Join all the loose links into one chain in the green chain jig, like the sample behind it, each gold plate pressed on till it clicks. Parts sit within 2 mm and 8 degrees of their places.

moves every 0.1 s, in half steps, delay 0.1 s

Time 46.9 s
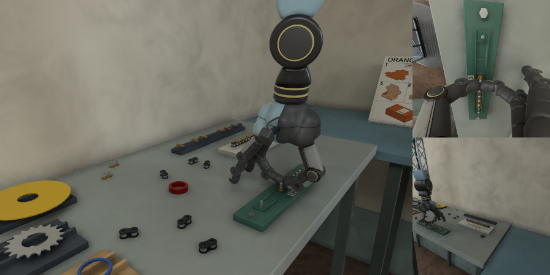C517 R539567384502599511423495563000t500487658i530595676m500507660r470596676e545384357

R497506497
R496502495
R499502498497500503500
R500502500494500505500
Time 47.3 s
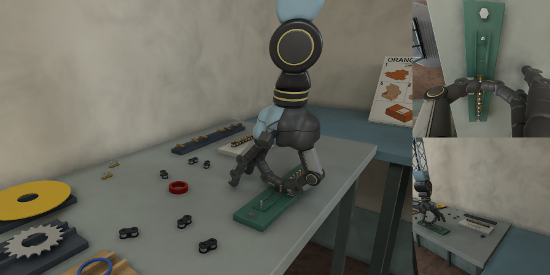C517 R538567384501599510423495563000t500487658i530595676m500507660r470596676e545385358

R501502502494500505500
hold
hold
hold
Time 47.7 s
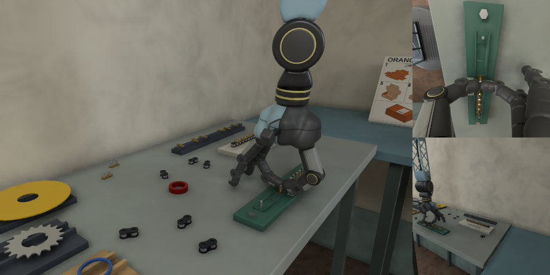C517 R538568384499600508423495563000t500487658i530595676m500507660r470596676e548384363

R500500500498500501500t500503499m500496498r500499500
R500500500497500503500t500501499m500499499
R501500502497500503500t500499500m500501500r500501500
R501500502497500503500r500501500
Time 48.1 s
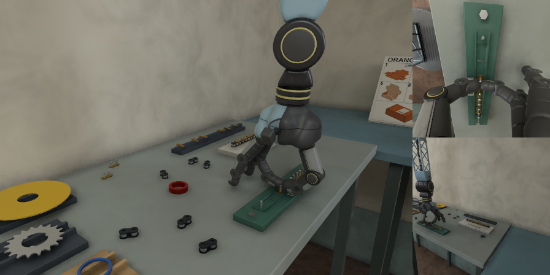C517 R538568384498600506423495563000t500487658i530595676m500508660r470594676e549384365

R500500500497500503500t500498500m500501500
R500496500497500503500t500498500m500501500
R501478502t500496500m500504500
R496460501498494501500t500493500i500510495m500509500r500509495
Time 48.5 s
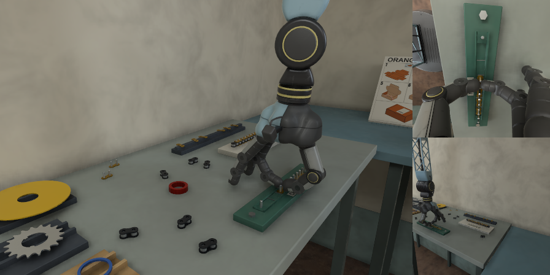C517 R538566384497600504423495563002t500484658i530595676m500509660r470596676e554383368

R465458508500470500500i500517491m500509500r500517490
R433468516500442500500t500501500i500520488m500502500r500517490
R404484525500418500500t500499500i500516489m500502500r500516489
R392494529500406503500t500496500i500514489m500504500r500513491
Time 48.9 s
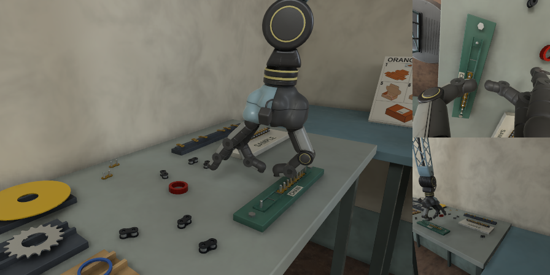C517 R526559386495600503405495531012t500481658i530614665m500516660r470613666e561380371

R388498530500402503500t500495500i500510492m500505500r500510492e527544592
R385500530498402501500m500504500r500507495e526556600
R386500532498404501500
R389500529498406504500i500502499r500505496
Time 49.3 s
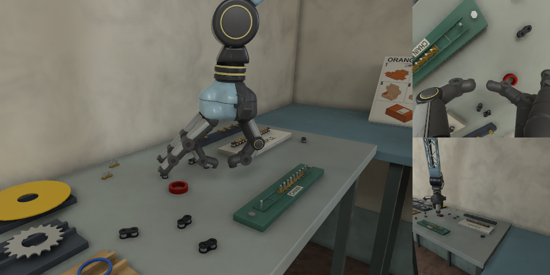C517 R503559392495600498408495462021t500477658i530623658m500521660r470621660e565391390

R394500528498408504500r500504496
R397500526500412503500r500502498
R401502525500414503500
R403502523500416503500
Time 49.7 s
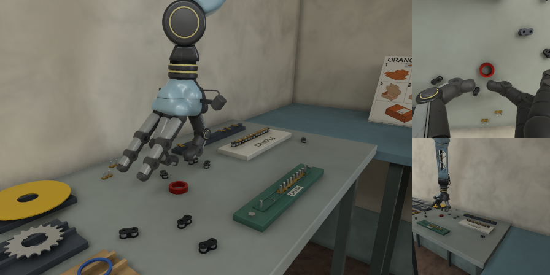C517 R481559398497600494449493414022t500476658i530625657m500521660r470625657e565407406

R405500524498418501500
R404500525498418501500
R403502523501418502500
R405502524501418502500e448586512
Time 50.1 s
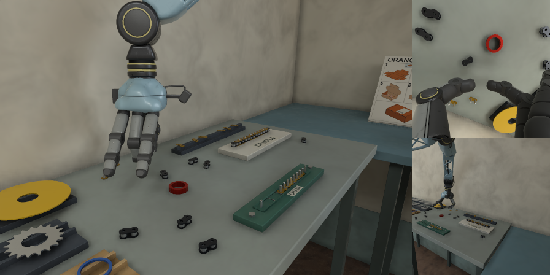C517 R461559403501600492506492401022t500476658i530625657m500521660r470625657e557426413

R408500521501420502500e443584503
R418504521501430502500
R433508516501444502500
R457514507501464502500
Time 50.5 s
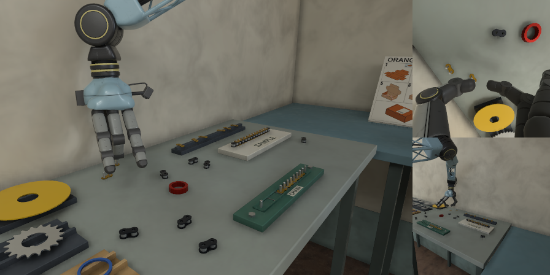C517 R445560407505600492554491416022t500476658i530625657m500521660r470624657e546442412

R483520504501484502500
R496516501
R500508500
hold
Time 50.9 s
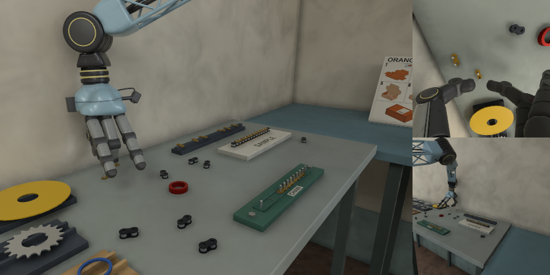C517 R442563407505600493560491420022t500476658i530625657m500521660r470624657e543445411

hold
R501508502
R501518504
R500530503
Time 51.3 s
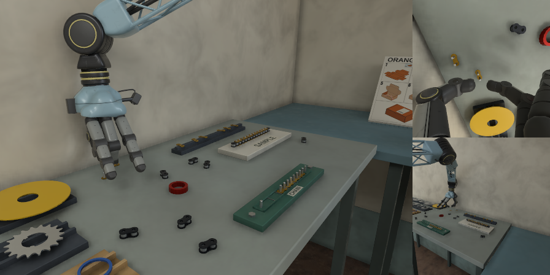C517 R442565408505600493560491420022t500476658i530625657m500521660r470624657e543446411

R498534501t500502500m500498500
R500530500t500505500m500495500
R500520500t500505500
Rt500504500m500495500
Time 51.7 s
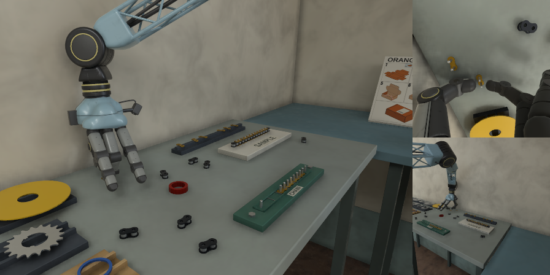C517 R442571408505600493560491420015t500479658i530625657m500517660r470624657e542450412

Rt500504500m500495500
Rm500495500
Rt500504500m500495500
Rt500504500m500495500
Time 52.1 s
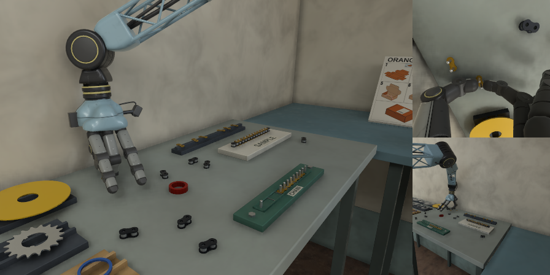C517 R442571408505600493560491420006t500483658i530625657m500512660r470624657e542450412

Rt500504500m500495500
Rt500504500
Rt500505500
Rt500500499m500498499
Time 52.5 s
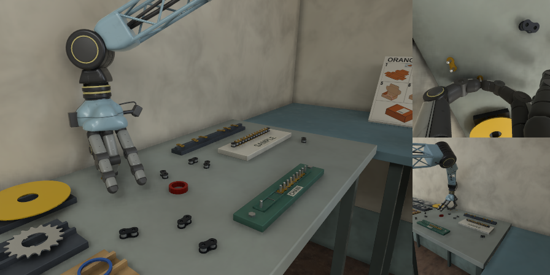C517 R442571408505600493560491420000t500487658i530625657m500508660r470624657e542450412

Rt500500499i500496503m500497498r500495504
R500498500t500500498i500494505m500496497r500493506
R500480500t500502499i500493506m500496498r500493506e507492502
R506458498500504500500i500492506r500492506e514476504
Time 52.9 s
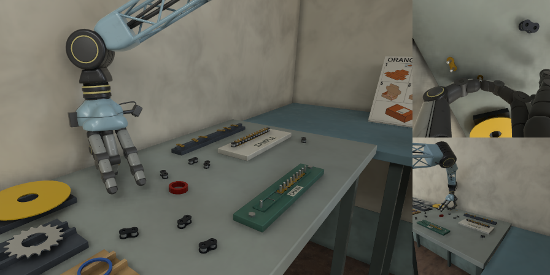C517 R442570408505600493560491420000t500486658i530620661m500507659r470619662e542449412

R529442491500524500500i500492506m500497499r500493505
R553442482500548500500
R575462477500566503500i500495503r500496503
R582484474500574503500r500496502
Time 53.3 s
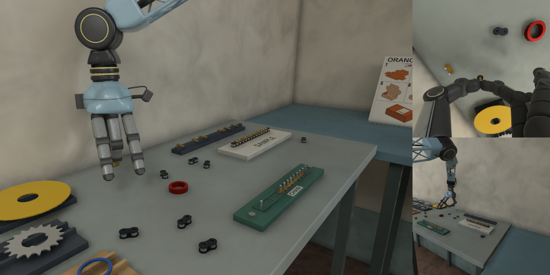C517 R451559405502600493534493406000t500486658i530612667m500507660r470612667e551434413

R588498471498576501500t500503498i500495503m500496498r500495503e557422497
R587500470498578501500i500495503m500495498r500494503e549422488
R590500470498580501500t500504498i500493504r500493504
R590498470498580501500i500492505m500494497r500492504
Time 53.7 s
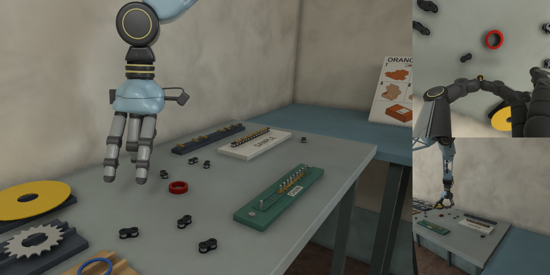C517 R469559399495600494479493403000t500486658i530606670m500507660r470605670e561417410

R590500467500580500500i500492504r500493504
R588500469500580500500i500493504r500494504
R588500469501580502500i500494503r500495503
R590498470502580499500
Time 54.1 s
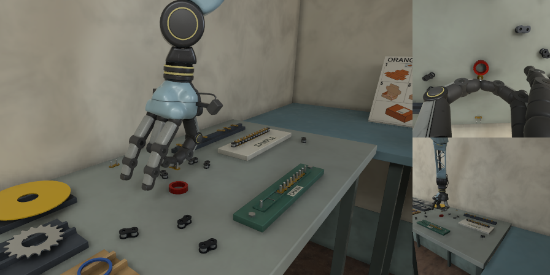C517 R488559393491600499429493430000t500487658i530597675m500507660r470598675e563398397

R588498469502580499500
R584500470502578499500
R584500470502576499500
R582500471503574497500
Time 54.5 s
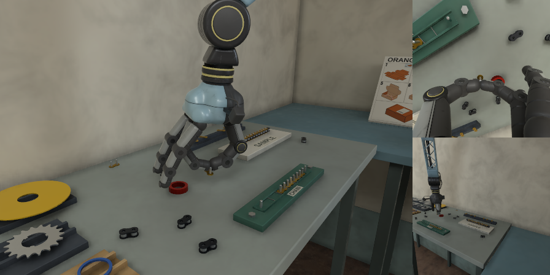C517 R506559387492600505402493479000t500487658i530595676m500507660r470596676e559385377

R581500472502574496500i500499500r500498501
R581500469502576496500
R585500471502578496500
R580502471503574497500
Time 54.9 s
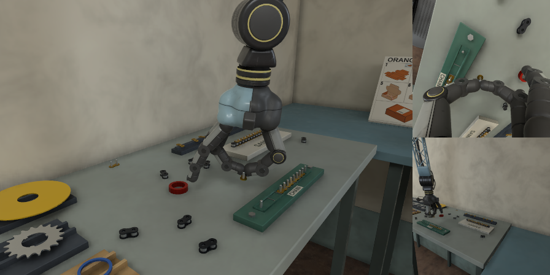C517 R523559381497600509406494533000t500487658i530594676m500507660r470595677e553379359

R568502475500564497500
R547508485500544497500
R526518494500522497500
R507520496
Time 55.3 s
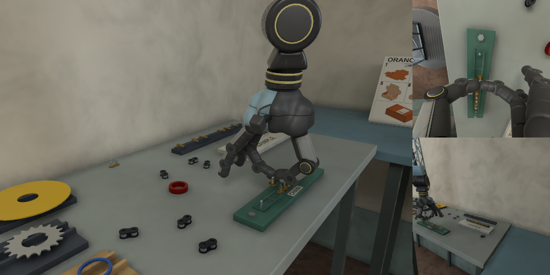C517 R534561378501599510422494563000t500487658i530594676m500507660r470594677e549379353

Rt500503498i500501500m500495498r500501499
Rt500502499i500505498m500497499r500505497
Ri500509496r500509495
Ri500511494r500511494
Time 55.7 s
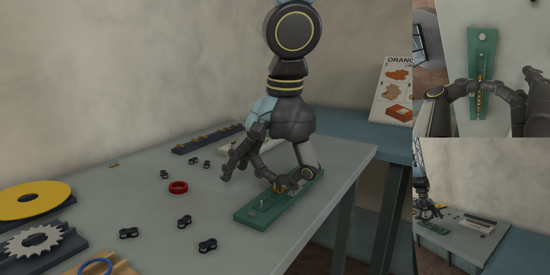C517 R534562378501599510422495563000t500486658i530599675m500507660r470598674e547380353

Ri500509495r500510495
R500502500i500507496r500507496
R500508503
R500514503
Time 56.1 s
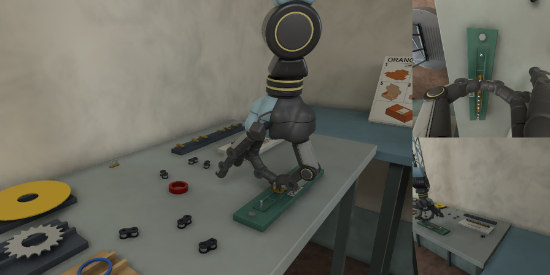C517 R534563378502599510422495563000t500486658i530608669m500507660r470608669e547381353

R500518503
R501520502i500501499r500502499
R500516500
R500512500
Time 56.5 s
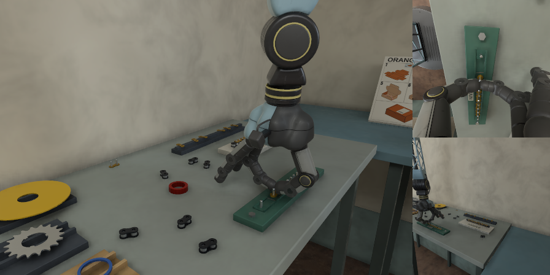C517 R533567378502599510422495563000t500486658i530609669m500507660r470610668e543384353

R499506498
R497504497
R499504496497500503500
R500502500494500505500t500503498i500498501m500496497r500497502
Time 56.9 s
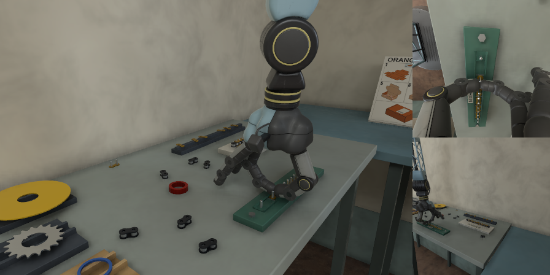C517 R533567378501600510422495563000t500487658i530610668m500507660r470611668e542385354

R501502502494500505500i500496503m500495497r500495503
Ri500495503r500494504
Rt500502499i500498501m500497498r500497502
Ri500501499r500501500
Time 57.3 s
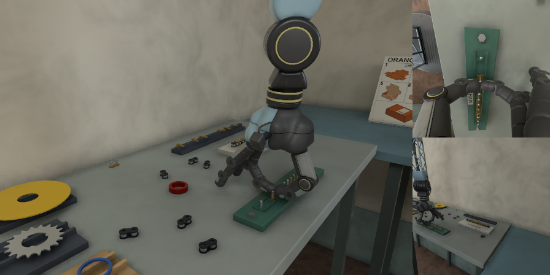C517 R533568378499600507422495563000t500487658i530605671m500507660r470605671e545384359

Ri500503498r500503498
R500500500503500497500
R500500500506500495500
R499502498506500495500i500502499r500502499
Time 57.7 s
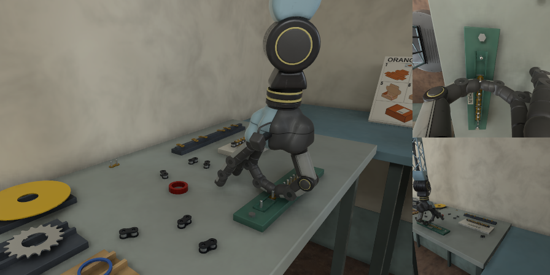C517 R533568378501600509422495563000t500487658i530608669m500507660r470608669e543385356

R499502498
R500502500497500503500
R501502502494500505500i500499501m500495498r500498501
Ri500496502
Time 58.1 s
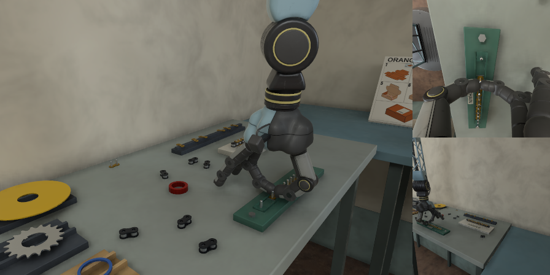C517 R533568378500600508422495563000t500487658i530609668m500507660r470609669e544385357

Rt500503499i500493504m500494497r500496502
R499502498498500501500i500492504r500494504
Ri500492504r500492504
Ri500493504r500492504
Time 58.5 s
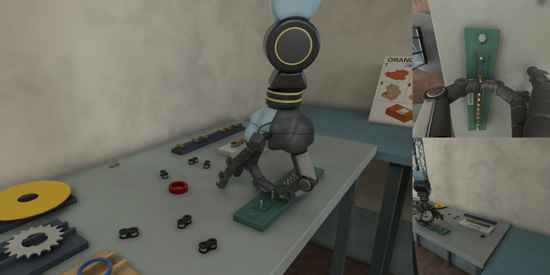C517 R533568378499600506423495563000t500487658i530601673m500507660r470603672e545384359

R500500500i500495503
Ri500496502r500495502
hold
hold
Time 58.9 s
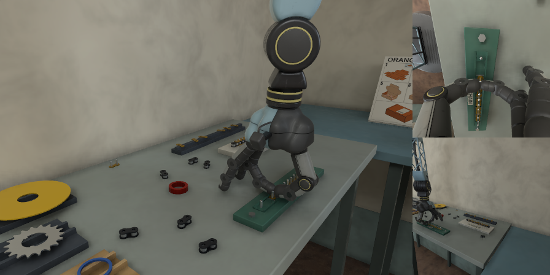C517 R533568378499600507423495563000t500487658i530595676m500507660r470596675e546384360

R501500502498500501500
R501502502497500503500t500501500m500498499r500501500
R501502502497500503500t500499500i500501500m500501500
R500500500497500503500
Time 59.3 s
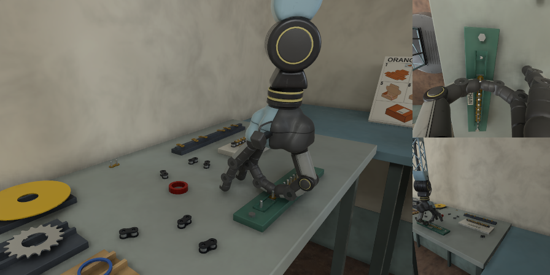C517 R533568378498600505423495563000t500487658i530595676m500508660r470596675e547384362

R500500500497500503500t500498500m500501500
R500498500497500503500m500501500
R501482502t500497500m500503500
R495464504500496500500t500494500i500506497m500507500r500506497
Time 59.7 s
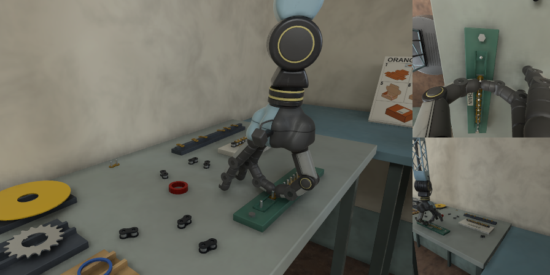C517 R533567378497600503423495563001t500485658i530596676m500509660r470597676e551383365

R470456514500482500500t500493500i500516491m500509500r500517490
R439462530503466500500t500499500i500517490m500502500
R412480547504452499500t500499500i500516489m500503500r500516489
R396492553504440499500t500496500i500515489m500505500r500513490
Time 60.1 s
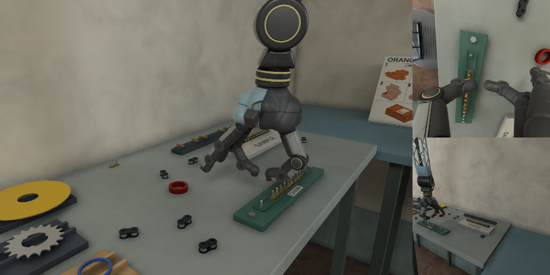C517 R522559383496600504411494545011t500481658i530612667m500515660r470613666e558380368

R387500557504436499500t500492500i500511491m500509500r500511492
R388500559506436501500t500490501i500507494m500510500
R387500557505436503500t500494500i500502498r500504497
R389500558505436503500i500505496
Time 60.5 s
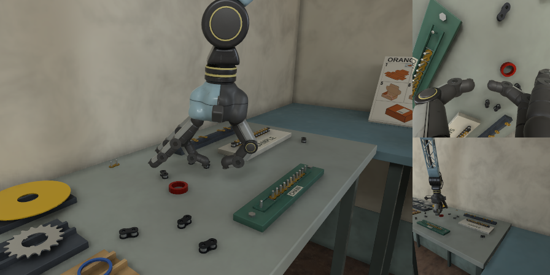C517 R499559395495600505400495500029t500473658i530620661m500525660r470624657e557389381

R389500560505436503500t500499500i500505496
R388500559504436505500i500504496
R387500557504436505500i500501499e501574574
R388500559505436506500i500501499e497582572
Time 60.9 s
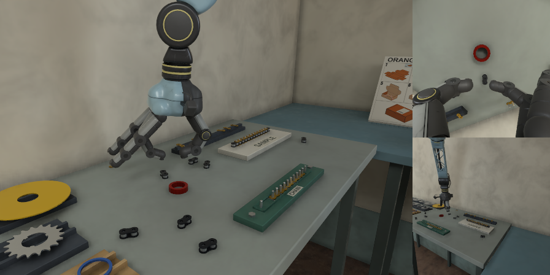C517 R475559407491599504411494455032t500472658i530623659m500526660r470625657e557403396

R388500559504436507500i500503497
R389500558504438507500i500503497
R400502554504442507500
R409502547502448506500
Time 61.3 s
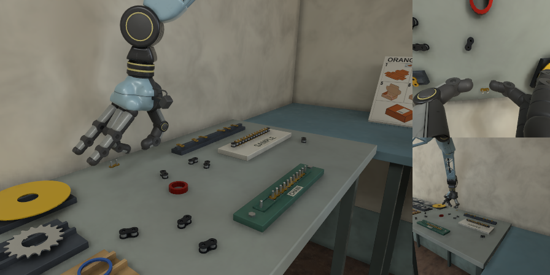C517 R453559418486599501440492421032t500472658i530622659m500526660r470625657e554422409

R427504537502458506500
R445510527501468504500
R470516514501482504500
R488520505
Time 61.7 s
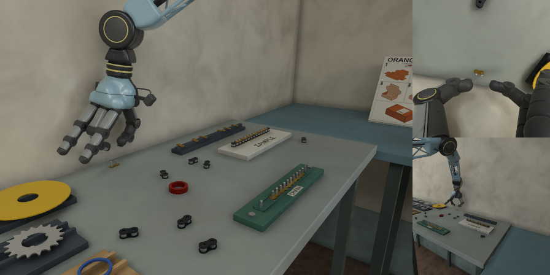C517 R441561424485599497461491408032t500472658i530622659m500526660r470625657e551435413

R497514500
hold
hold
hold
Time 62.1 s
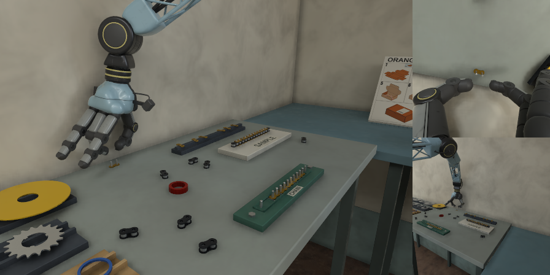C517 R440563425484599497461491408032t500472658i530622659m500526660r470625657e550436413

R503508500
R504520499
R504532499
R502534499t500502500i500502498m500498500
